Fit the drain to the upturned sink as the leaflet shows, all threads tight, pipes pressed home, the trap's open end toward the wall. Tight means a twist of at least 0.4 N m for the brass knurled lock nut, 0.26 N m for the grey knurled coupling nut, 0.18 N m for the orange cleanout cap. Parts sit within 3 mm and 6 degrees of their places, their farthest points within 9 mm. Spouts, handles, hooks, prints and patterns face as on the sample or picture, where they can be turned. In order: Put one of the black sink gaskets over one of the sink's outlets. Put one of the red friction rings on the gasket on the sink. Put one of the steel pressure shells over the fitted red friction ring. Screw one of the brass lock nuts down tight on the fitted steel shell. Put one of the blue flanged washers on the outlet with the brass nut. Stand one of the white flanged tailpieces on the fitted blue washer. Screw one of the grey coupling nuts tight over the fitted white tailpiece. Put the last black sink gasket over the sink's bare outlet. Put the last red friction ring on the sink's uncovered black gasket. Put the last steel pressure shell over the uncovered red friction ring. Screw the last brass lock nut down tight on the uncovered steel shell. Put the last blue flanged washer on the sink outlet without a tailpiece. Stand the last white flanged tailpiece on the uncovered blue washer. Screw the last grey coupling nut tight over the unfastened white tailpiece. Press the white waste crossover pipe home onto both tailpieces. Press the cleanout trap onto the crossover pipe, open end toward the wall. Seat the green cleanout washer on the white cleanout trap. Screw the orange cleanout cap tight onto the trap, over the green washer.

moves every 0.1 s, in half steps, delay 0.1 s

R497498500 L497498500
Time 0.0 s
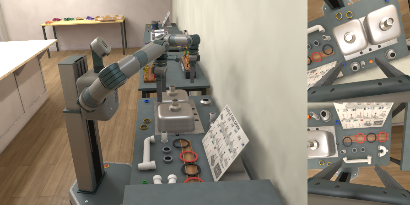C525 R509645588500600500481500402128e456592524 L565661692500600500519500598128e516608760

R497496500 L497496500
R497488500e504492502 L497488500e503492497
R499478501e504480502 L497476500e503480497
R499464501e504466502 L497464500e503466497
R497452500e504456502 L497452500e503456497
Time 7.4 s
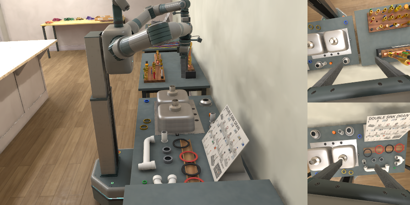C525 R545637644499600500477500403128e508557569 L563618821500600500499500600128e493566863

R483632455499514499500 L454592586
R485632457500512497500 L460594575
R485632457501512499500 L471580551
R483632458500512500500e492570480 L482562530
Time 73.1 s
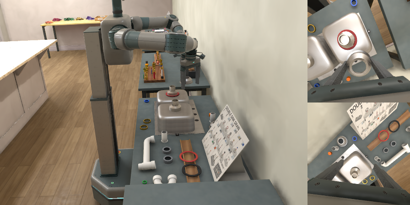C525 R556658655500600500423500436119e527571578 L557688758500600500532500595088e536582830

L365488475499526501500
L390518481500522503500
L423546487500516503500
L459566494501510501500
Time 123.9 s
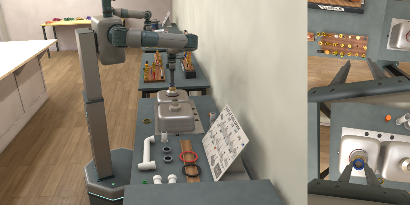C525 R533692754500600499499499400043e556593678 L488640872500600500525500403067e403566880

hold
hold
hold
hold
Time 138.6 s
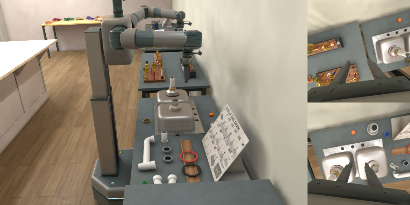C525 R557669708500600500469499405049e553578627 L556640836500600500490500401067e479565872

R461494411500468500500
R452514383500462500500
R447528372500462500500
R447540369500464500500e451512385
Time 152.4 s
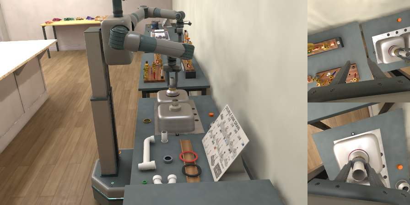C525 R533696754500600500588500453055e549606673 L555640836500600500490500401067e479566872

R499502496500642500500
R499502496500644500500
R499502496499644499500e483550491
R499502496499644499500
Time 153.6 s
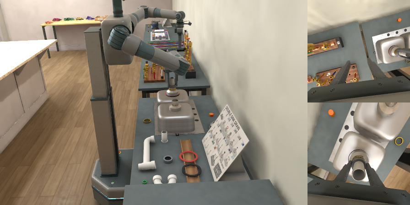C525 R533696754500600500403500477055e541629669 L556640836500600500490500401067e479565872

R497500494500644500500e459562505
R497500494500644500500
R497500494500642500500
R496500496500642500500
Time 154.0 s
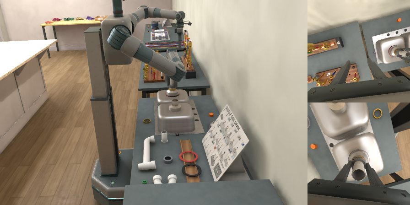C525 R533697754500600500416500555055e535639669 L556640836500600500490500401067e479565872

R496500496500644500500
R496500496501644501500e441562519
R496500496501644501500
R496500496500642500500
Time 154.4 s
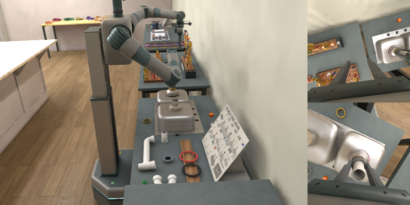C525 R533697754500600500482500598055e527648671 L556640836500600500490500401067e479565872

R496500496500640500500e458534517
R496498496501634501500e481516509
R497498497501618501500e500500500
R497498497500596500500e511490498
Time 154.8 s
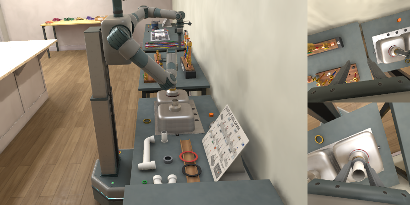C525 R533697754500600500556500583055e519655673 L556640836500600500490500401067e479565872

R497498497500564500500
Re510492496
R497498497500514500500
hold
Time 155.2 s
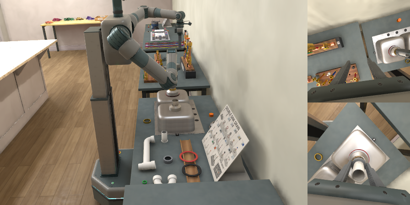C525 R533697754500600500581500558055e520654673 L556640836500600500490500401067e479565872

hold
hold
R497498497501500499512
hold
hold
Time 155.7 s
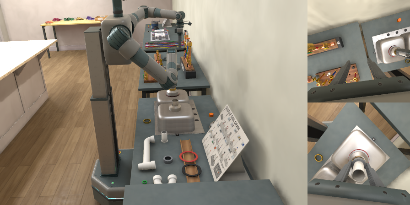C525 R533697754500600500582500557061e520654673 L556640836500600500490500401067e479565872

R497498497500500500500
R499498499500492500500e514486498
R499498499500470500500e542462489
R499498499500440500500e573428479
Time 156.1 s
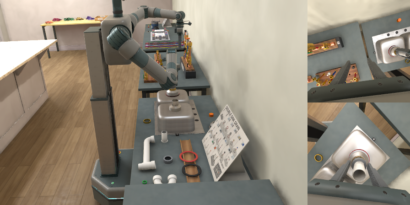C525 R533697753500600500582500557067e521654673 L555640836500600500490500401067e479565872

R499496499500408500500e594398476
R499498496501382501500
R499498496500366503500
R497498497500360503500
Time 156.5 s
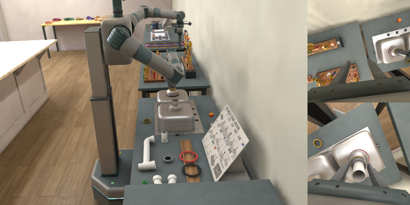C525 R533697754501600500549499587067e533641669 L556640836500600500490500401067e479565872

R497496497500360500500
R497496497500360500500
R497496497501360501500
R499498499501358501500
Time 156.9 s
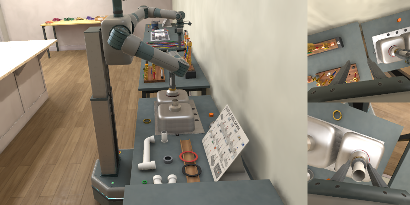C525 R533697753500600500462500593067e542628669 L555640836500600500490500401067e479566872

R499498499501358501500
R499498499500360500500e518458508
R499496499500362500500
R499496499500362500500
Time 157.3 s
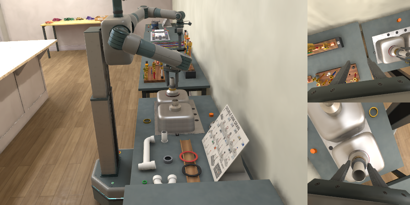C525 R533697753500600500411500546067e545621669 L556640836500600500490500401067e479566872

R497496497500362500500
R499498499500360500500
R497498497500360500500
R499498499500360500500e509466513
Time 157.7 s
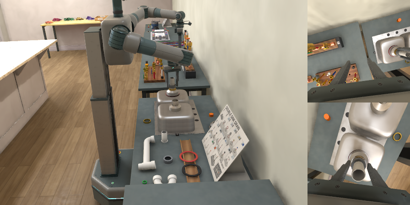C525 R533697753500600500405500469067e547614671 L555640836500600500490500401067e479566872

R497498497500360500500
R497498497500358500500
R499496499500358500500
R499498499499358501500
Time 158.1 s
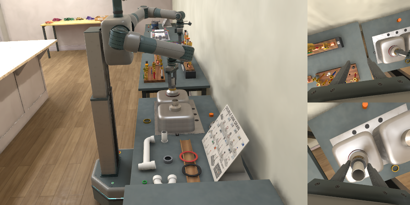C525 R533697753500600500456500410067e549608673 L556640836500600500490500401067e479566872

R499498499500358500500
R497498497500358500500
R499496499500358500500
R497498497500360500500
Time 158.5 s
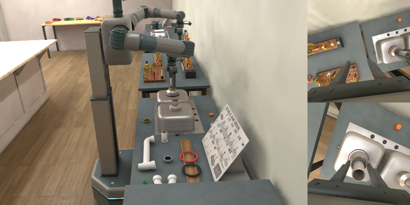C525 R533697753500600500535500406067e550602675 L556640836500600500490500401067e479566872

R499498499500360500500
R497498497500366500500
R499496499500384500500
R499498499500412500500
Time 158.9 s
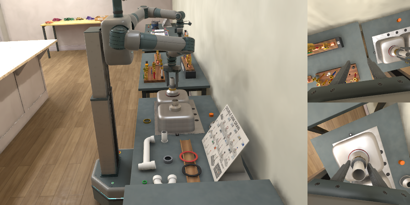C525 R533696753500600500592500460067e551597676 L556640836500600500490500401067e479566872

R499498499500448500500
hold
hold
hold
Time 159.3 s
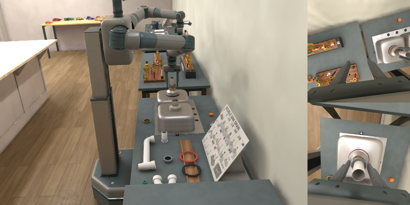C525 R533696753500600500600500498067e551595677 L555640836500600500490500401067e479566872

hold
R497498497500500500460
R497498497500500500460
R497498497500500500460
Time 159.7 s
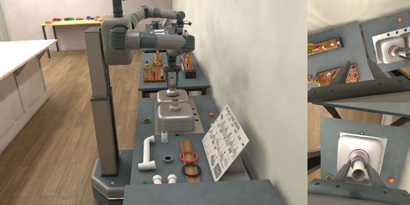C525 R533696753500600500600500499056e551595677 L556640836500600500490500401067e479566872

R497498497500500500490
R497498497500506500490
R497498497500526500490
R497498497500554500500
R497498497500590500500
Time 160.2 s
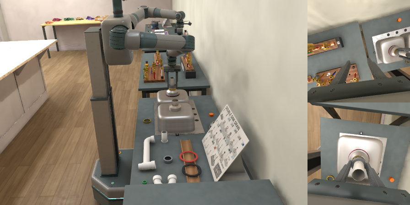C525 R533696753500600500600500495056e551595677 L556640836500600500490500401067e478566872

R497498497500616500500
R497498497500632500500
R497498497500638500500
R497498497500640500500
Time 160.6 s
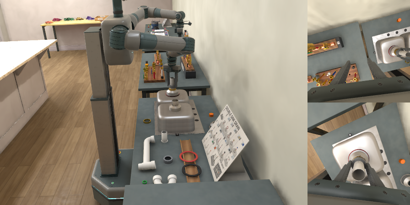C525 R533696753500600500581500441056e551598676 L556640836500600500490500401067e478566872

R497498497500640500500
R499498496500640500500
R499498496500640500500
R499498496500640500500
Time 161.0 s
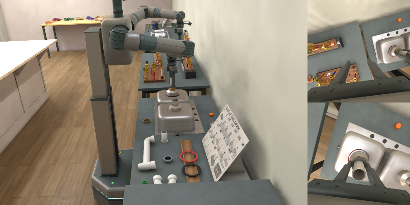C525 R533697754500600500514500401056e550603674 L556640836500600500490500401067e478566872

R499498496500640500500
R499498496500640500500
R499498496499640501500
R499498496499640501500
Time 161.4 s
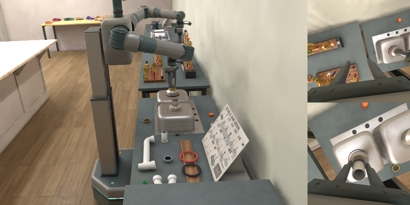C525 R533697754500600500439500421056e549609672 L555640836500600500490500401067e478566872

R497498494500640500500
R497498494500640500500
R497498494500640500500e481552491
R497498494500640500500
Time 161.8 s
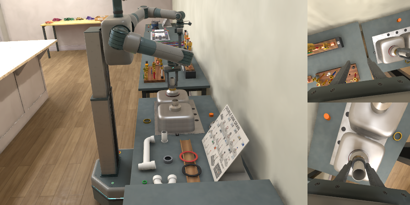C525 R533697754500600500401500489056e547616671 L556640836500600500490500401067e479566872

R497498494500640500500
R497498494500640500500
R496498496500640500500
R496498496500640500500
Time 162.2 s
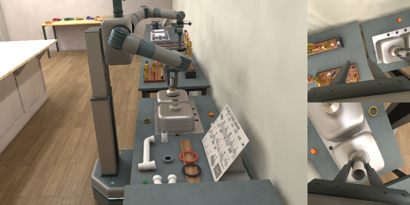C525 R533697754500600500423500563056e543625669 L556640836500600500490500401067e478566872

R496498496501640501500
R496498496501640501500
R496498496500640500500
R496498496500640500500
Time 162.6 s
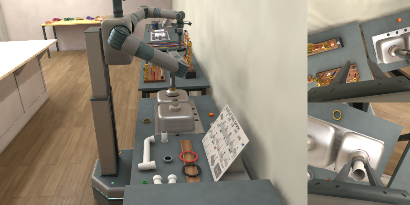C525 R533697754500600500492500600056e539633669 L556640836500600500490500401067e479566872

R496498496501640499500
R494498497500640500500
R494498497500634500500
R496498498500614500500
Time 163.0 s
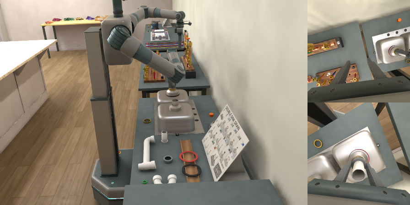C525 R533697753500600500573500569056e530645670 L556640836500600500490500401067e479566872

R497498497500586500500
R497498497500552500500
hold
hold
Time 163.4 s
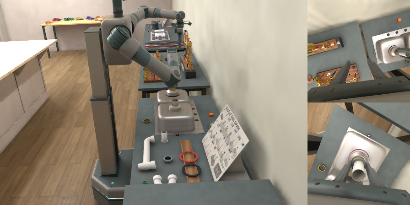C525 R533697753500600500595500530056e526649671 L555640836500600500490500401067e479566872

hold
hold
R497498497500500500511
hold
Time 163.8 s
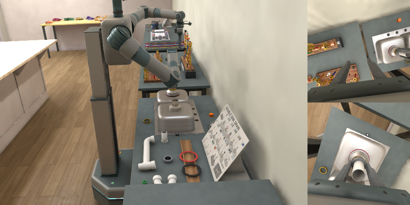C525 R533697753500600500596500526056e526650671 L556640836500600500490500401067e479566872

hold
hold
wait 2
R499498499501476499500
R499498499501450499500
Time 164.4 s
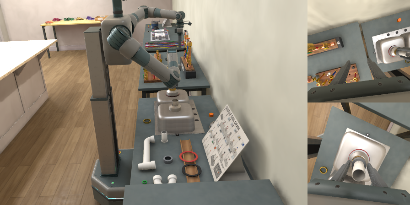C525 R533697753500600500596500527067e525650671 L556640836500600500490500401067e479566872

R499498499501414499500e541452492
R497498500500388500500e558430490
R499496499500370500500
R497498497500362500500
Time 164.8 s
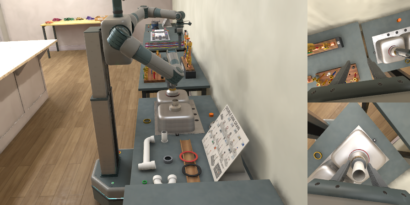C525 R533697754501600500572499569067e531644669 L555640836500600500490500401067e479565872

R497498497500360500500
R497498497500360500500
R497496497500360500500
R499496499501358501500
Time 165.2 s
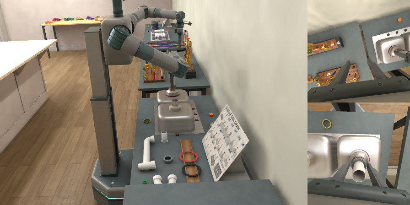C525 R533697753501600500501500600067e539633669 L555640836500600500490500401067e479566872

R499496499500358503500
R499498499499358501500
R497498497500358500500
R496498498500358500500
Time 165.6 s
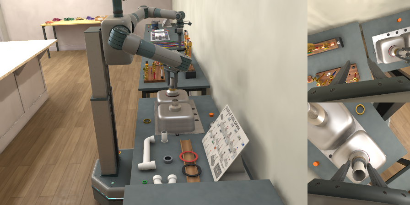C525 R533697753500600500428500570067e544623669 L556640836500600500490500401067e479566872

R497498497501360501500
R497498497501360501500
R500498497500360500500
R499498499500358500500
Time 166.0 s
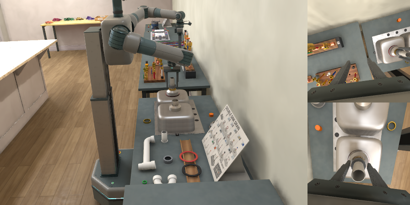C525 R533697753500600500400500496067e547615671 L555640836500600500490500401067e479566872

R499498499500358500500
R499498499500362500500
R499496499500382500500e502486509
R497498497500406500500
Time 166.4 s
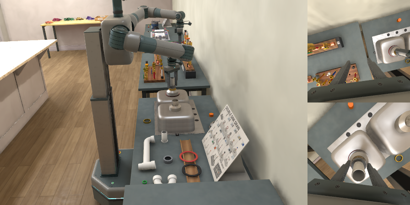C525 R533697753500600500433500426067e549608673 L556640836500600500490500401067e479566872

R497498497500442500500
R497498497500470500500
hold
hold
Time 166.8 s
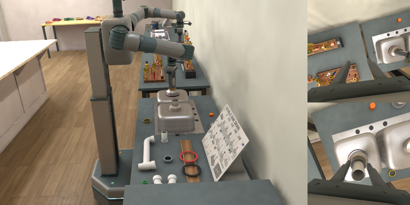C525 R533697753500600500461500408067e549607673 L556640836500600500490500401067e479566872

R499498499
hold
R499498499500500500460
R499498499500500500460
R499498499500500500460
R496498496500500500490
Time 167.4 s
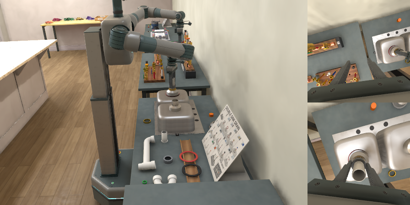C525 R533697754500600500462500408056e549607673 L556640836500600500490500401067e478566872

R497498497500512500490
R497498497500534500490
R497498497500564500500
R497498497500596500500
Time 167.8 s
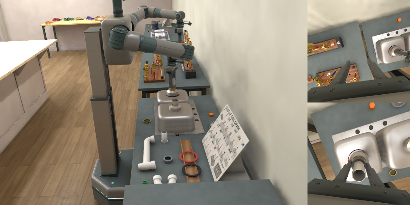C525 R533697754500600500456500410056e549608673 L556640836500600500490500401067e478566872

R497498497500620500500
R497498497500632500500
R497498497500636500500
R496498496500636500500
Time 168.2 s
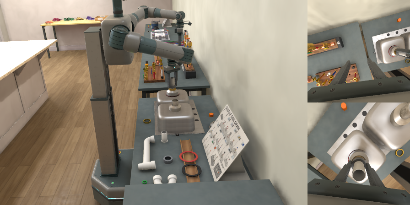C525 R533697754500600500413500451056e548612672 L556640836500600500490500401067e478566872

R497498497500636500500
R497498497500638500500
R497498497500638500500
R497498497500638500500
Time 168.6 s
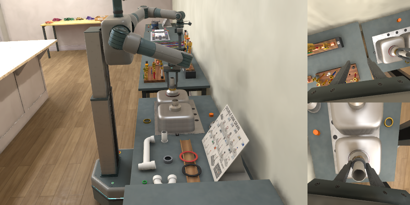C525 R533697754500600500404500527056e545620670 L556640836500600500490500401067e478566872

R497498497500636500500
R497498497500636500500
R497498497500636500500
R497498497500638500500e465560500
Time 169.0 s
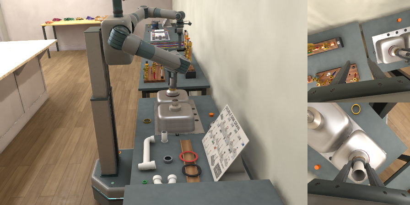C525 R533697754500600500451500587056e542628669 L556640836500600500490500401067e478566872

R497498497500638500500
R497498497500638500500
R497498497500638500500
R497498497500638500500
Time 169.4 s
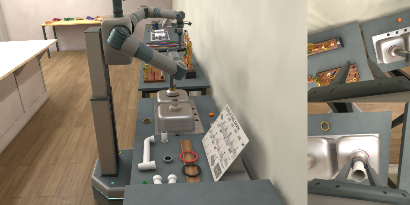C525 R533697754500600500527500596056e536637669 L556640836500600500490500401067e478566872

R497498497500626500500
R497498497500604500500
R497498497500572500500
R497496497500540500500
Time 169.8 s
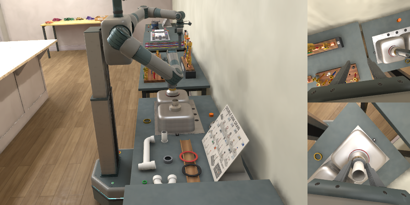C525 R533697754500600500584500554056e529646670 L556640836500600500490500401067e479566872

hold
hold
hold
R497496497500500500500
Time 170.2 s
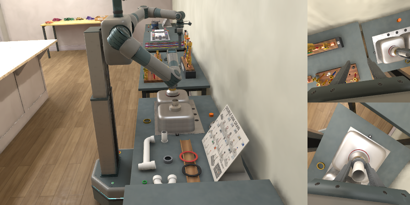C525 R533697754500600500592500539056e527648670 L556640836500600500490500401067e479566872

hold
hold
R497496497500506500500
R497496497500512500500
R497496497500518500500
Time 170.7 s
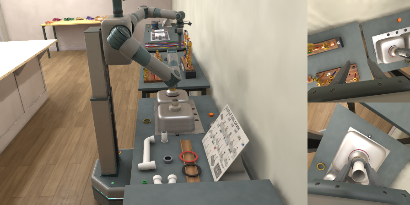C525 R533697754500600500593500536056e527648670 L556640836500600500490500401067e479566872

R497496497500520500500
hold
R497496497500508500500
hold
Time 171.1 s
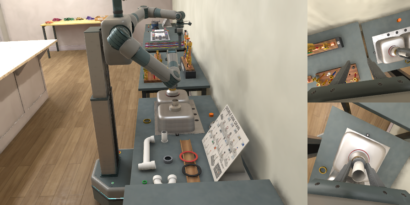C525 R533697754500600500596500527056e525650671 L556640836500600500490500401067e479566872

hold
hold
R497496497500498500511
hold
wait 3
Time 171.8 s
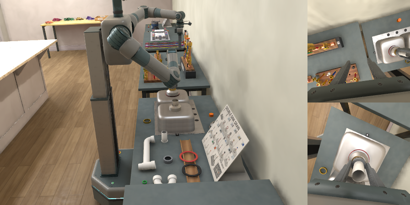C525 R533697754500600500597500526056e525650671 L556640836500600500490500401067e479566872

hold
hold
hold
hold
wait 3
